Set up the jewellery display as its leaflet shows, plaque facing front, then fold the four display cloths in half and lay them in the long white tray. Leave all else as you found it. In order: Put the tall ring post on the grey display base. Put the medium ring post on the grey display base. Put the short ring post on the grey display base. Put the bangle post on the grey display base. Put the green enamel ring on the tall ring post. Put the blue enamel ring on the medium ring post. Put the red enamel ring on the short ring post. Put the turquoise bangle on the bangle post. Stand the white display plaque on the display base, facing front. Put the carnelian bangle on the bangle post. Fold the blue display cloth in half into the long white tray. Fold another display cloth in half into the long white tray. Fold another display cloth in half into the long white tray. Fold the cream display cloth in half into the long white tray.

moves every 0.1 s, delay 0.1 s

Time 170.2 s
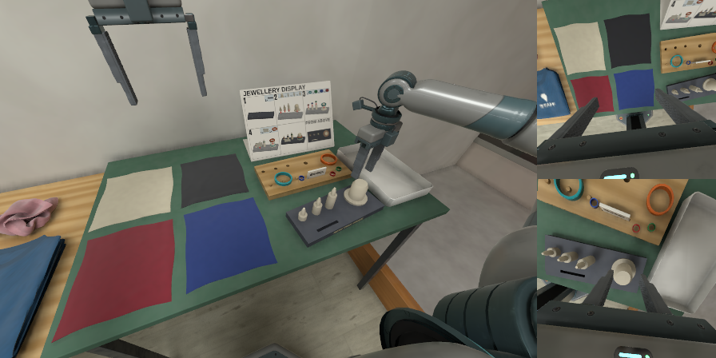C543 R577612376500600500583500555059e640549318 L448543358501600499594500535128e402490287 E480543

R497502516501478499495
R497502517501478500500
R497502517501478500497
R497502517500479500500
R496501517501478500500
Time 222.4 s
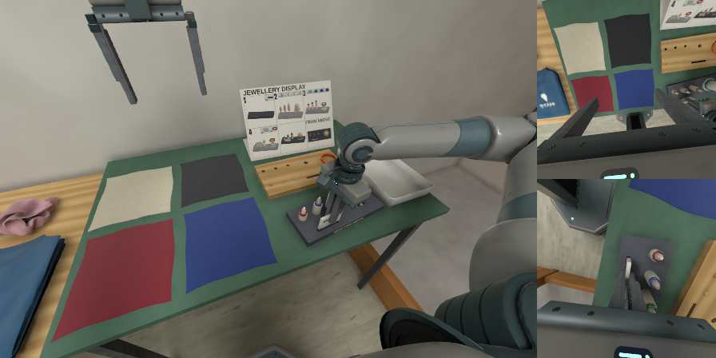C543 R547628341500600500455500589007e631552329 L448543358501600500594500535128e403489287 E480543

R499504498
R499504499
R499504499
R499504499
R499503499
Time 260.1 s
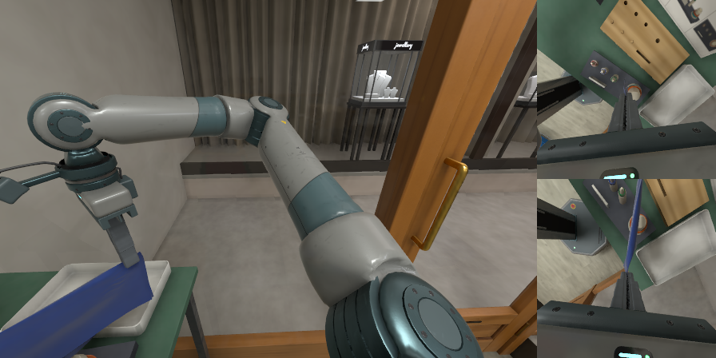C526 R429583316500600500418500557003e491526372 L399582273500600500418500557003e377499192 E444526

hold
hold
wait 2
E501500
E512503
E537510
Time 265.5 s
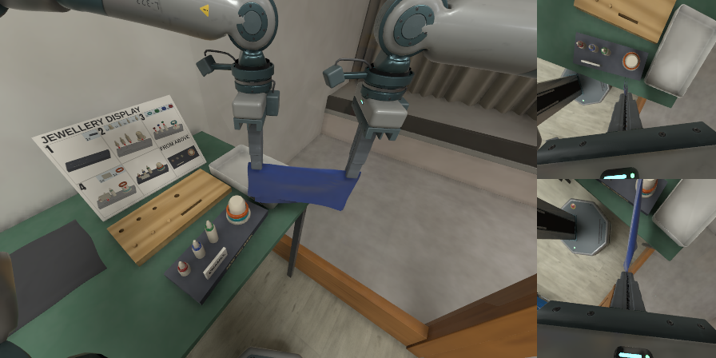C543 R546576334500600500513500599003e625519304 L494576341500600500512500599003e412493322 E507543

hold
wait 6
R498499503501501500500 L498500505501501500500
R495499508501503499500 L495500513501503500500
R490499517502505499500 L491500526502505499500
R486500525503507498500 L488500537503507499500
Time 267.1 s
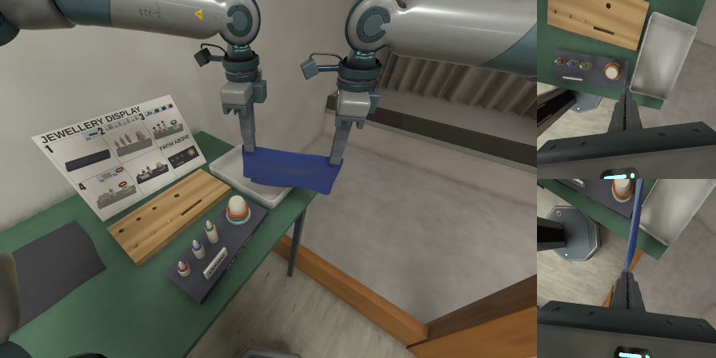C543 R539576348504600505525494597003e615517311 L488576361503600505525494597003e408499325 E507543

R481500533505509499500e472496514 L486499549505509499500
R481500533506509499500 L487500549505509498500
R481500533506509498500 L487500548505509498500
R481499533506509498500 L488500548506509498500e502515509
R481500533505509498500 L487499548506509499500e505514509
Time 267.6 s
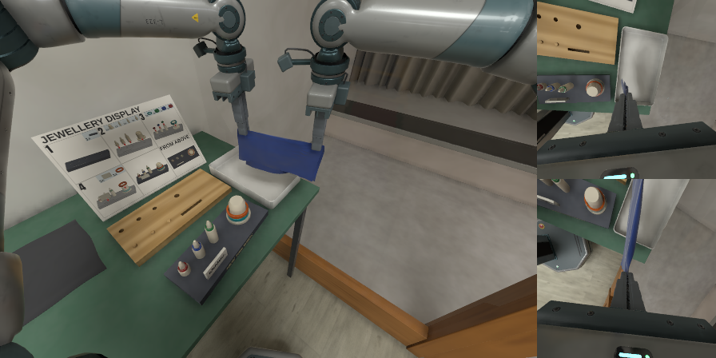C543 R531576362507599512538487592003e602516316 L482577382507599511537487592003e406507328 E507543

R481500533505509499500 L488499548506509499500e507514510
R481501533505509498500 L488499548505509499500e509516511
R481501533506509498500 L489499547505509498500e511517512
R481502533506509498500 L489500547505509498500e513517512
R483504531506508499500 L491502544506508498500
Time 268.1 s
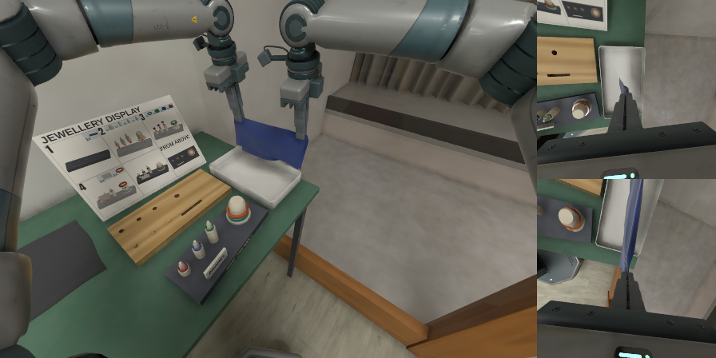C543 R523577377512598517549480585003e588516322 L477577403511598517549480585003e408513332 E507543

R486507529505507498500 L494505541506507498500
R491510526505505498500 L497509534505505499500
R495512523504504498500 L498511529505504499500
R499514521504502498500 L500514524504502498500
R501517519504502498500 L501516521504501497500
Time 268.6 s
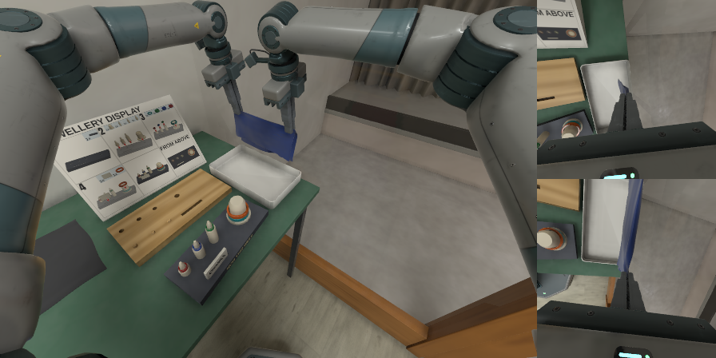C543 R517580390517596522557472578003e575518325 L474580420516596522557473578003e413519336 E507543

R501519517504501498500 L502518519504501497500
R501520515504501498500 L502519517504501498500
R501520512503501498500 L502519514503501498500
R501520509e490513505 L502519510502501499500
R501519506e492511504 L502519506
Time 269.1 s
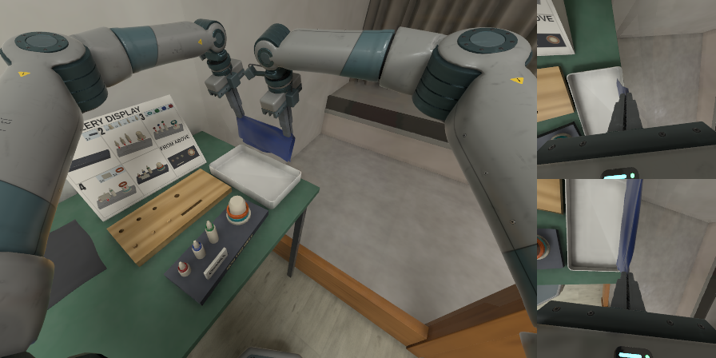C543 R517590398520594526557467575003e570525328 L474589430520594526557467575003e415528339 E507543

R501518503 L501518503
R502518501501500500500 L501518501501500500500
R501518500 L501517500
R502518499 L501518499
R501518499 L500518499
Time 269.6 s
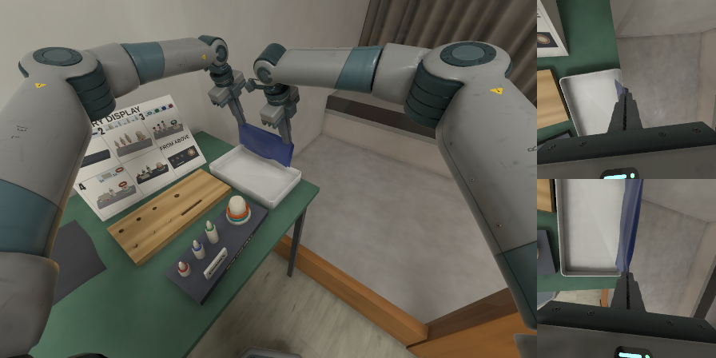C543 R517597400521594527557466574003e570528329 L474597432521594527557466575003e415531340 E507543

R501519498 L501518499
R501518498 L501518499
R501516498 L501517498
R501513498 L501514498
R501509499
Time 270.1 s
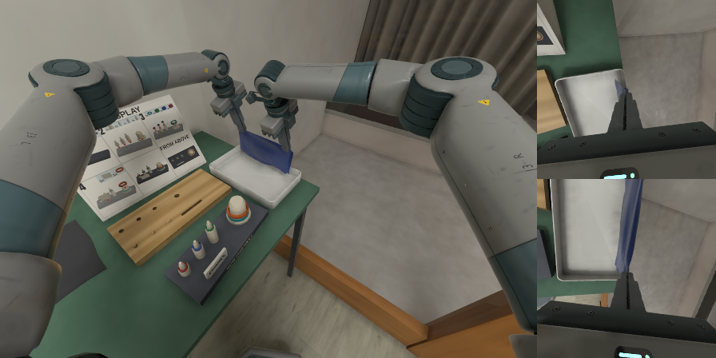C543 R517606400521594527557466574003e570533330 L474606432521594527557466575003e414536341 E507543

hold
hold
L500499498
hold
hold
L501499499
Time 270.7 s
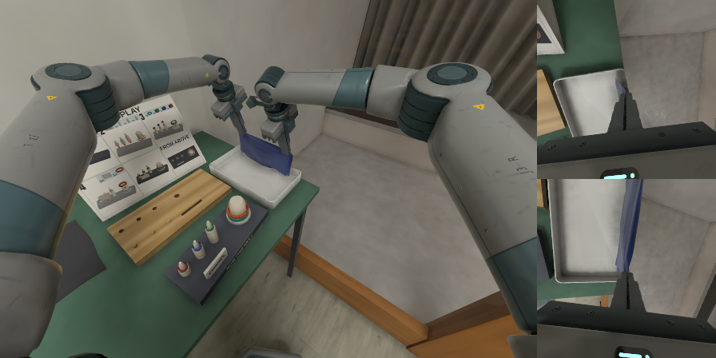C543 R517608400521594527557466574003e570534330 L474608432521594527557466575003e414537341 E507543

R502498498
hold
R503498499
R502499499
hold
hold
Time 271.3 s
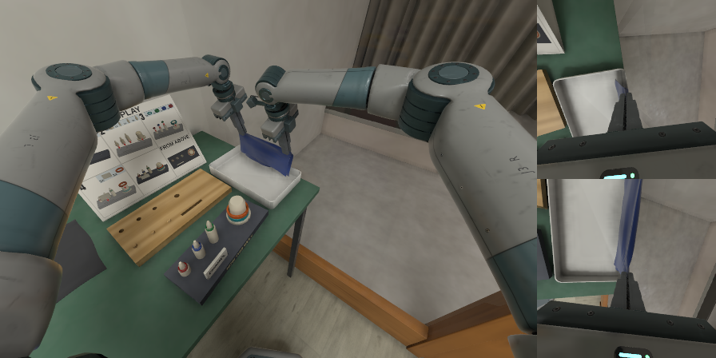C543 R517608400521594527557466574003e571534330 L474608432521594527557466575003e414537341 E507543

hold
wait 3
R501503498 L500503499
R501507498 L500507498
R499510495 L498510496
R497510493 L496510492
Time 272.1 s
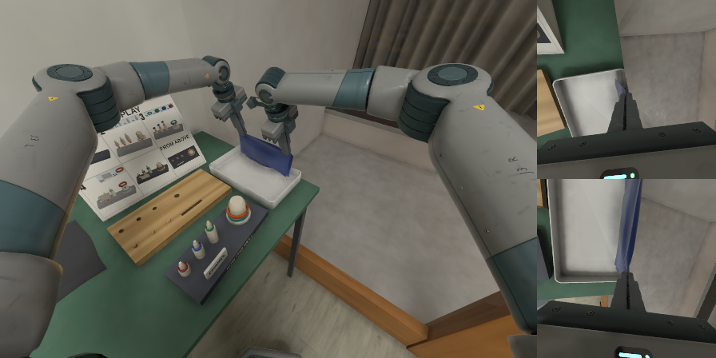C543 R517610400521594527557466574003e571535330 L474609432521594527557466575003e414538341 E507543

R494509489e495502501 L493508489
R492507487e495503501 L492507487
R491506486499500500500e495502501 L491505486e491499497
R492506486 L491506486
R493507486 L492506487499500501500
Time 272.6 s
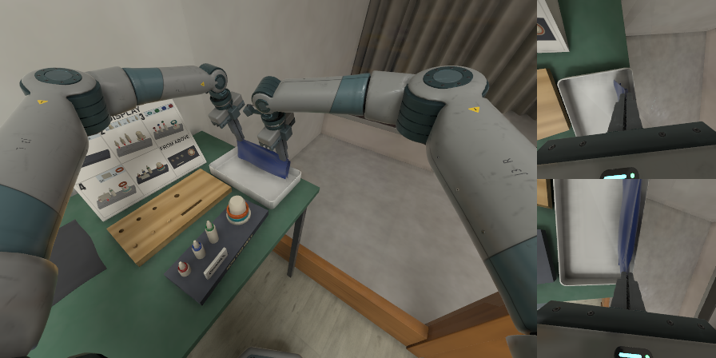C543 R514613396521594527557466574003e570535331 L472613428521594528557466575003e409538340 E507543

R493508487 L492508487
R493509487499500501500 L493508488
R493510488 L492509488
R493510488 L493509488499500501500
R493510488 L493510489
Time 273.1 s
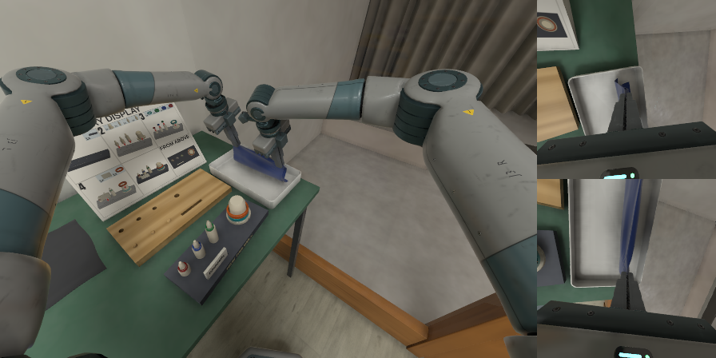C543 R510617391520594526558467575003e569538331 L468617422520594527557467575003e402538337 E507543

R493510488499500501500 L493511489
R494510489 L493511489
R494511490 L493511489499500501500
R494512489 L494511490
R494512490499500500500 L495512490
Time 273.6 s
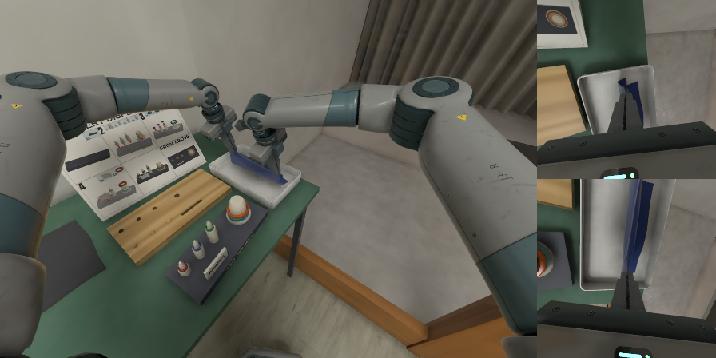C543 R507622387519595525558469575003e568540331 L464622418519595525557469576003e399539336 E507543

R495512490499500501500 L495512490499500501500
R495512490 L494512490
R495512490499501501500 L494512490
R495513490 L494512491499500501500
R495513491499500501500 L494512491
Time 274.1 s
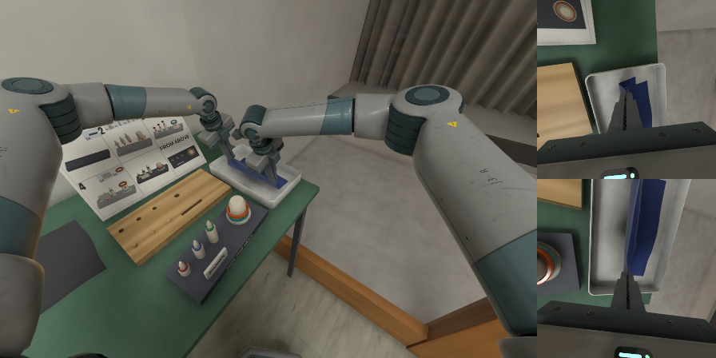C543 R504628383518595524558470576003e567544332 L462628414518595524557470576003e396542335 E507543

R495513491499500501500e495507501 L495512491
R496512491 L495513491499500501500
R496512491499500501500 L496512492
R496513492 L496512492499500501500
R497512493499500501500 L496511494
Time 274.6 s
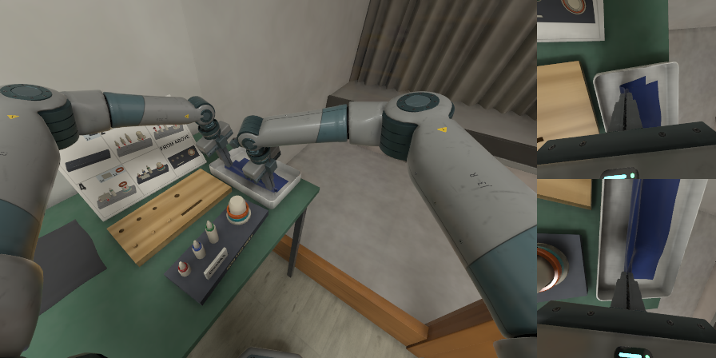C543 R502634380517596522559472576003e566546332 L460633411517596522558472577003e394544335 E507543

R497510494 L497510494499500501500
R497508495499500501500 L497508495
R498507495 L498507495
R499505496 L499504497500500501500
L500502498
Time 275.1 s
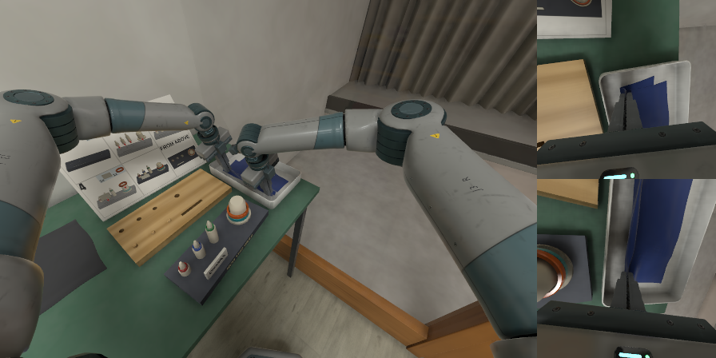C543 R500638378516596521559473576003e566549332 L458638409516596521558473577003e393546334 E507543

hold
hold
L500499499
hold
hold
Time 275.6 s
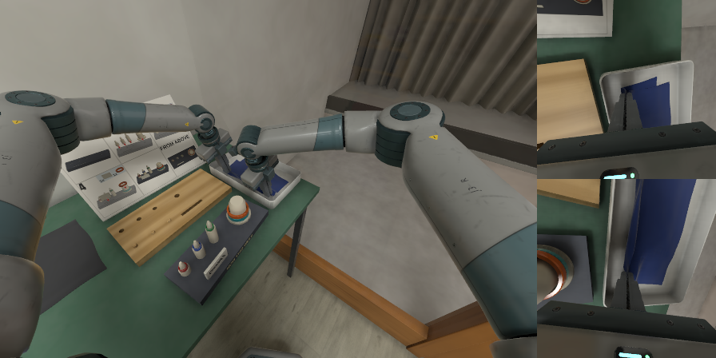C543 R500639377516596521559474576003e565550332 L458639409516597521558474577003e393546334 E507543

R501499499500500500517 L500498499500500500518
hold
L501499499
hold
hold
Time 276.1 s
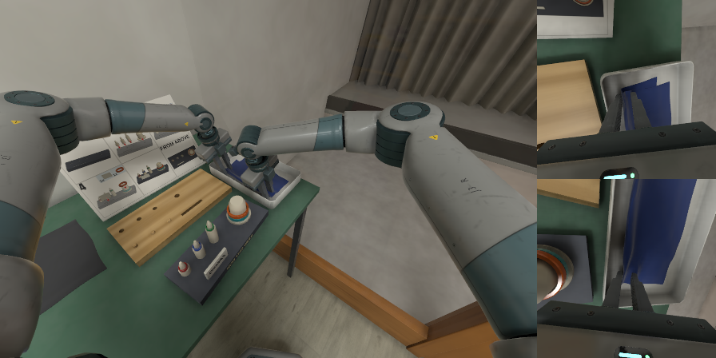C543 R500639377516596521559474576020e565550332 L458639409516597521558474577021e393546334 E507543

hold
hold
hold
hold
L502498498
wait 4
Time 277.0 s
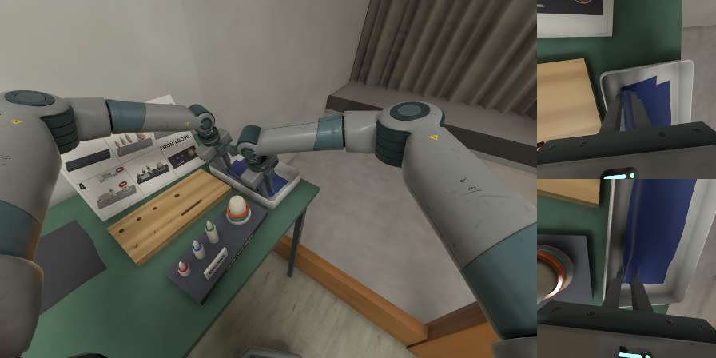C543 R500639377516596521559474576020e565550333 L458639409516597521558474577021e393546334 E507543

R500495498 L500495498
R500492497 L499492497
R499487496 L499487496
R499486495 L499485495
R498484495 L499484496
R499483496499500500504 L499483497499500501504
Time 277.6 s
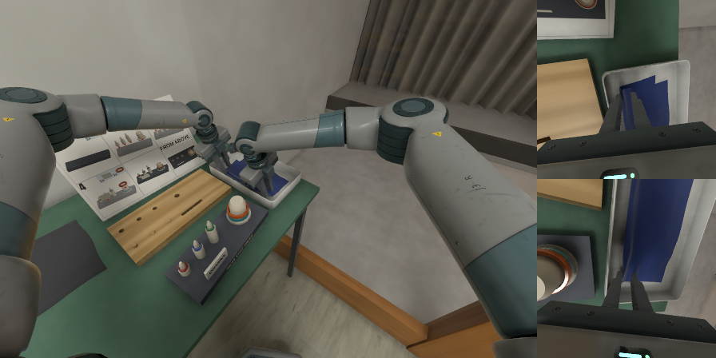C543 R500636376516596521559474576020e566548332 L457635408516596521558474577021e392544334 E507543

R500479498498500501500 L500479498e506488502
R501475499497500502504 L501474499497500502507e510485503
R502471500497500503500 L502470500497500503500e511485503
R503469500497500503503 L502469500496500503504e513487504
R503468501497500503500 L503468500497500503500
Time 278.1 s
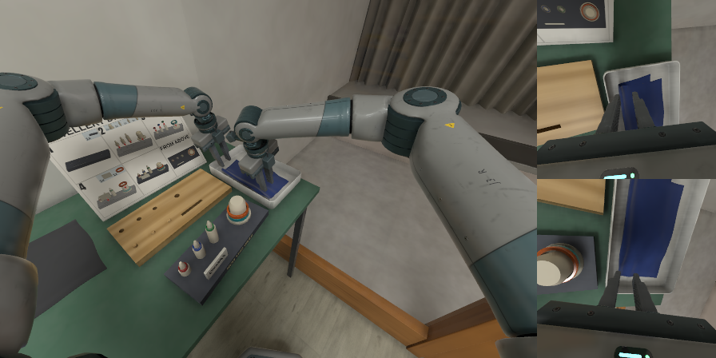C543 R499626376514597518559477577031e567544332 L457625408513597518559478578032e393538333 E507543

R502469501496500503504 L502468501497500503503
R502469501496500503500e502486498 L503468501497500503500
R502470501497500503500 L502469501496500503500
R502475500497500502500 L502474500
R502481500 L502481500498500502500
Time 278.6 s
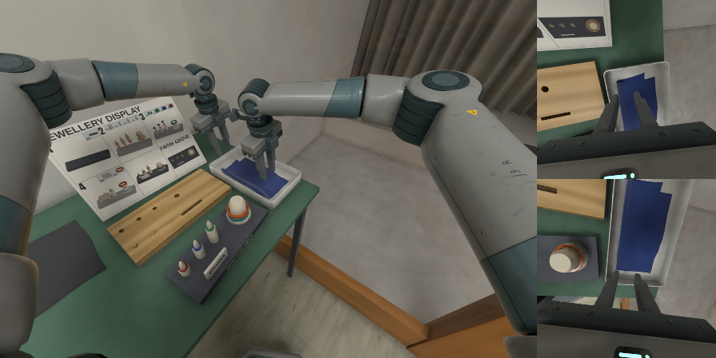C543 R500612377509599512560485578035e570536331 L458611409509599512560485579035e399531334 E507543

R502489500 L501489499
R501494499
hold
R500499498500500501500
R501499499
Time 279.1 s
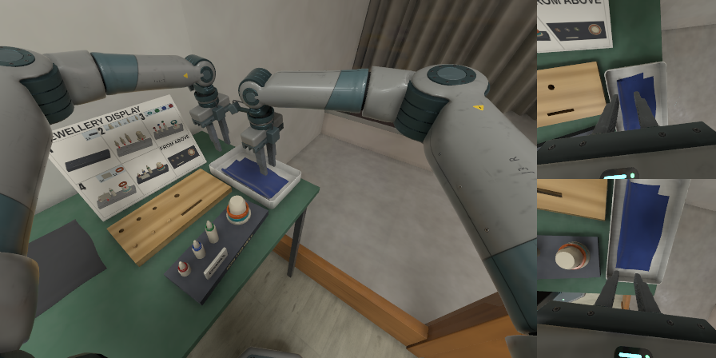C543 R500609377509599511560486579035e570535330 L458609409508599511560486579035e400530335 E507543

L502500499500500500497
L504503501499500501500
L507508503498500501493
L512516508497500503500
L516524512495500504493
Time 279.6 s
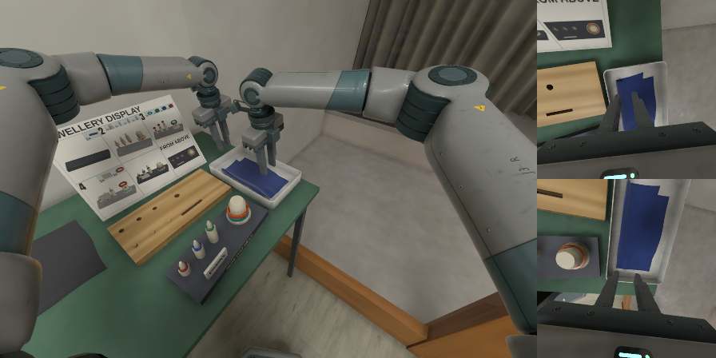C543 R500609377508599511560486578035e570535331 L459610410508599510560487579025e402530336 E507543

L519529514494499505500
L520531514494499504493
L518530512496499504500
L514528509497500503496
L509525506498500503500
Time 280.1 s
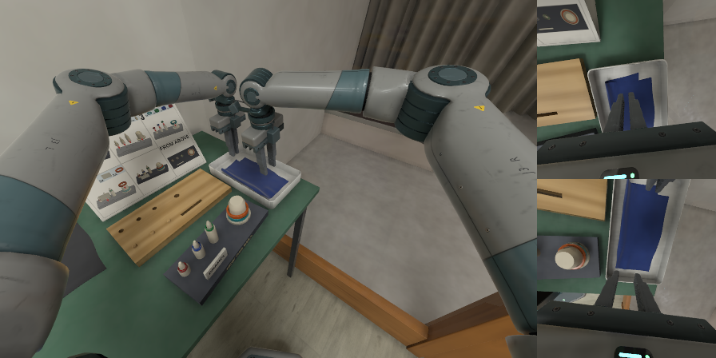C543 R500609377508599511560486578035e570535330 L466623416502600501560498580004e419539343 E507543

L506523503499500501497
L503521501
L502521500
L500519499
L500518499
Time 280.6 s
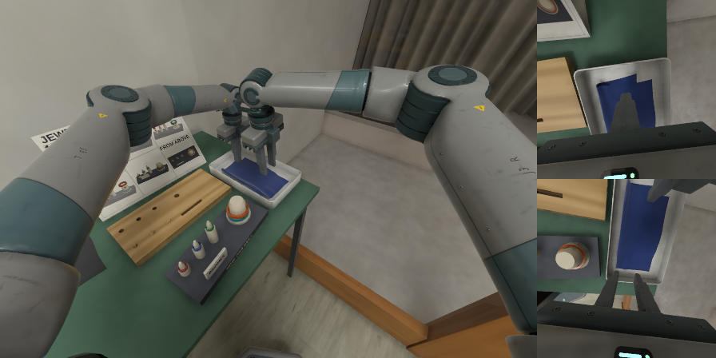C543 R500609377508599511560486579035e570535330 L468635418501600500560500580000e426548345 E507543

L500513499
L501508499
L501505498
L501504498
L500504498
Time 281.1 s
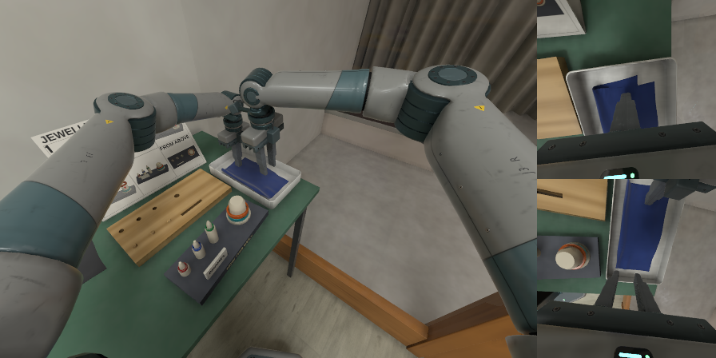C543 R500609377508599511560486579035e570535330 L468639418500600500560500580000e427551345 E507543

L500504498
hold
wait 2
L501499499
L501500499
L500501498
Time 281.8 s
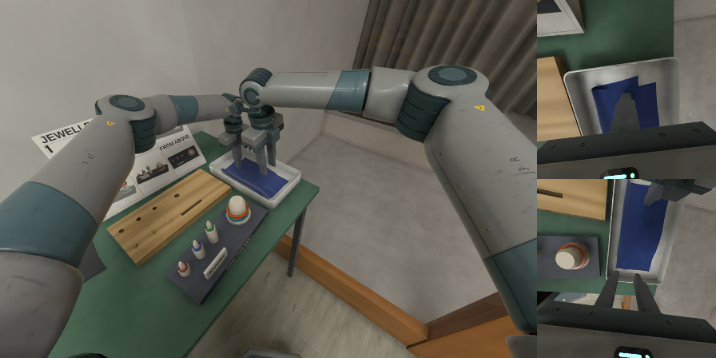C543 R500609377508599511560486579035e570535330 L468641418500600500560500580000e427552345 E507543

L498500497
L496499496
L496500496
L496500496
L496499497
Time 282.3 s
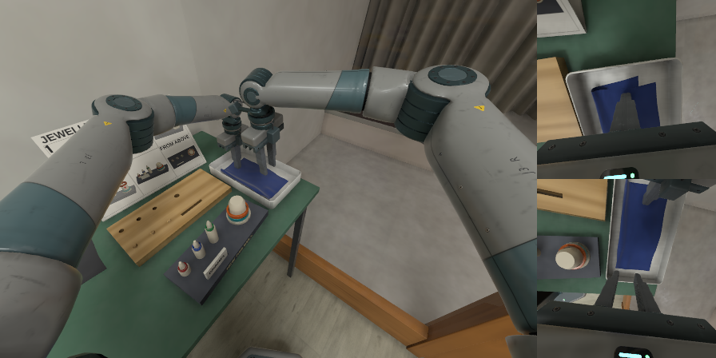C543 R500609377508599511560486579035e570535331 L467641417501600500560499580000e425552345 E507543

L496499497
L496500497
hold
hold
hold
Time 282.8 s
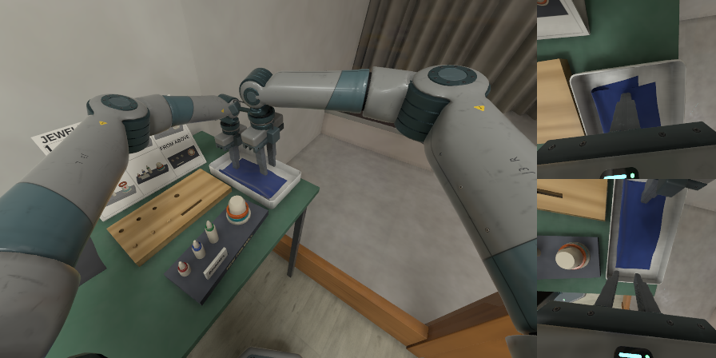C543 R500609377508599511560486579035e570535331 L466641417501600500560499580000e423551345 E507543

hold
L502499499
L504499500
L506500501
L507500501
L508499501
L508499501
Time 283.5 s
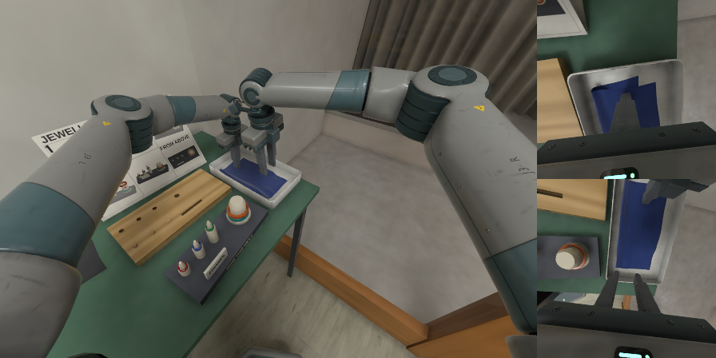C543 R500609377508599511560486579035e570535331 L467641417500600500560500580000e425552345 E507543

L507497501
L505494501
L503487500
L502482499500501500500
L501482498500504500500
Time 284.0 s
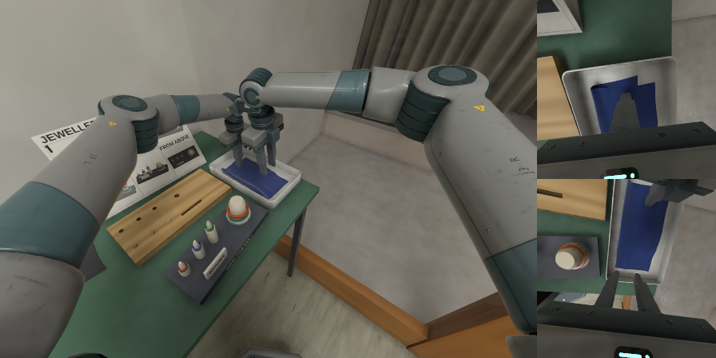C543 R500609377508599511560486579035e570535330 L469639418500600500560500580000e428551345 E507543

L500486496500509501510
L499489496500514501508e502495499
L499490495500517500500e501494500
L498490495500519500500e499494499
L498490495500519500506e497497498
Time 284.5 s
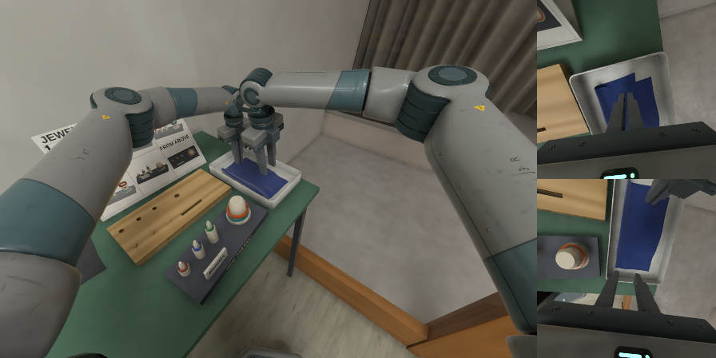C543 R500609377508599511560486579035e570535330 L469634417500600500570500571006e427548345 E507543

L498490494500520500500
L499490495500520500509
L498490495500520500500
L499490494500520500504
L498490494500520500500
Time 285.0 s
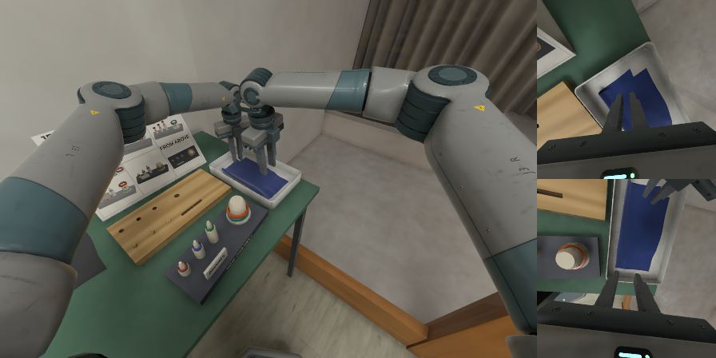C543 R500609377508599511560486579035e570535330 L468630416500600500588500547015e423545344 E507543

L499490494500520501503
L499490494500519501500
L499490495500519501503
L498490495500520500500
L498491495500520500504
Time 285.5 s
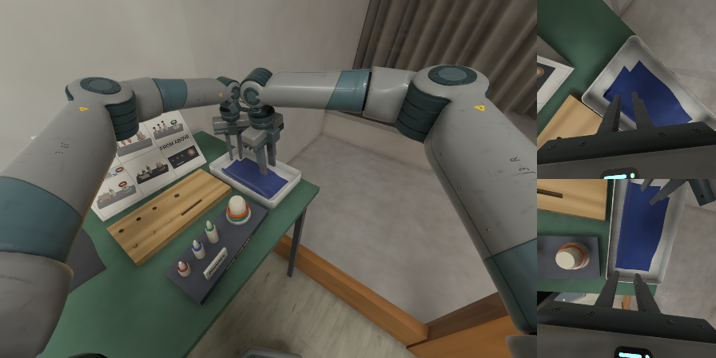C543 R500609377508599511560486579035e570535330 L467626414500600500598500519025e420543344 E507543

L498490495500520500500
L499490495500520500503
L499490494500520500500
L499490494500519500503
L499490495500518500500
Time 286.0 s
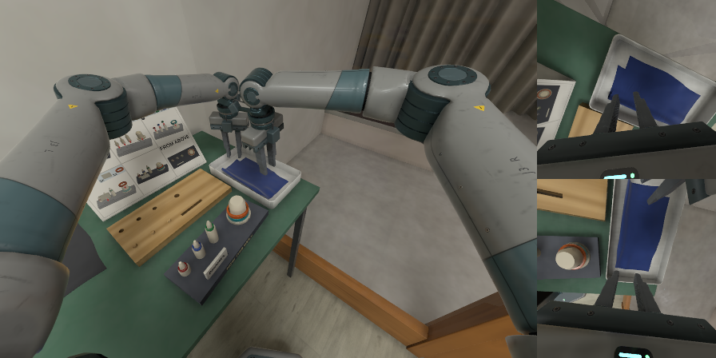C543 R500609377508599511560486579035e570535330 L466623413500600500599500489032e417541343 E507543

L499491495500517500500
L499493496500514501500
L499495497500510501500
hold
L501498498
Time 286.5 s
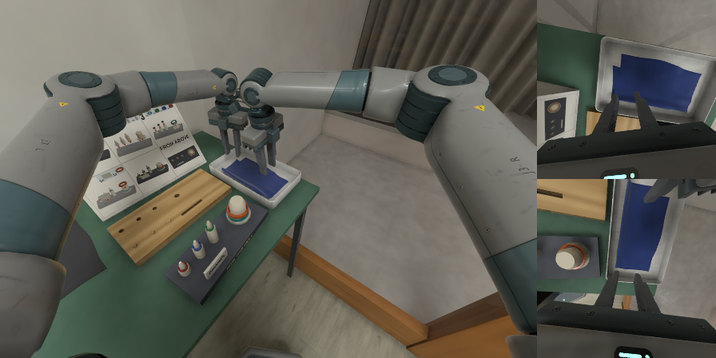C543 R500609377508599511560486579035e570535330 L466620411500600501594500466035e416540342 E507543

hold
hold
B503500497
B512499490
B524498480
B533497473
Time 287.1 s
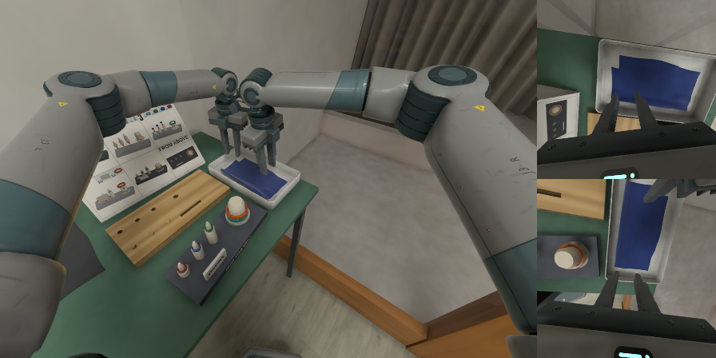C543 R500609378509599511560486578035e570535332 L466619412500600501594500465035e416540343 E507543

L503503503499500500500 B536496470
L501500500 B532496473
B522498481
B509499492
hold
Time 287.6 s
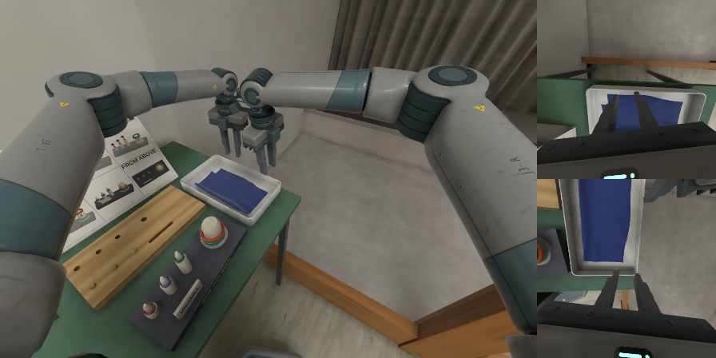C544 R500610376508599510560487579035e569534328 L465620410500600499594500465035e414540340 E507543

hold
hold
hold
hold
hold
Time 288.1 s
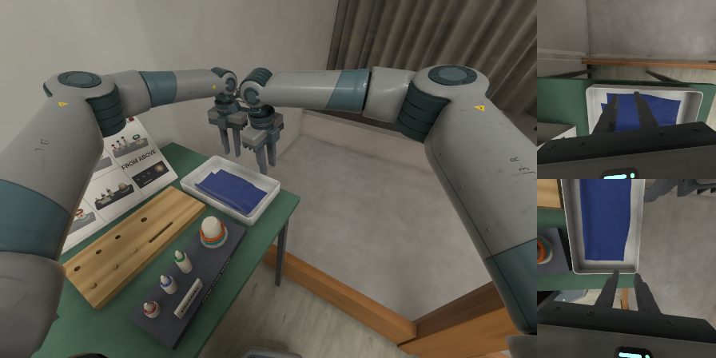C543 R500609378508599511560486578035e570535331 L466619411500600500593500465035e416540342 E507543

R500498497
hold
hold
hold
hold
